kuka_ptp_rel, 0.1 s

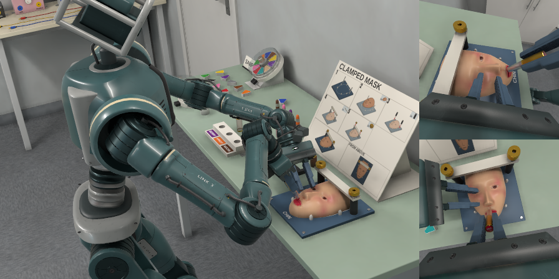R joints 49 29 -67 114 -145 92 58, 450 -68 104, 42 8 -90, 21 -98 2, 15. L joints 50 25 -68 80 -93 50 -48, 506 -22 62, 10 -72 -68, -99 -11 -2, 26. Torso joints 435. Base. Camera 64 -1430 1024, 11 87 -47, 98 -18 -11

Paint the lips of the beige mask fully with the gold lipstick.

R: PTP_REL {A1 -0.04, A2 -0.12, A3 -0.08, A4 0.11, A5 -0.11, A6 0.13, A7 0.17}
R: GRIP(0.2)
L: GRIP(26.2)
